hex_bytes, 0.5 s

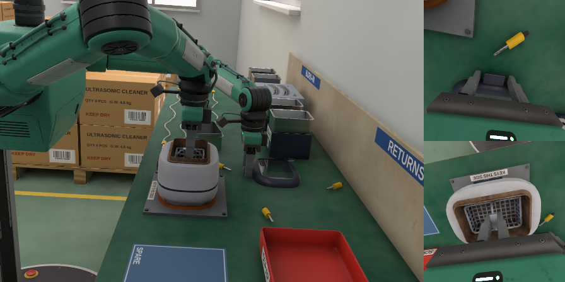R -29 384 1024, -2 100 1, -1 -1 100, 13. L 137 491 1193, -1 100 1, -1 -1 100, 59. Base. Camera 504, 2 33 94, 100 -7 0

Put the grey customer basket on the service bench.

80A72C3BD8127FE925FFF86089E6B18147FEAD9000800800800
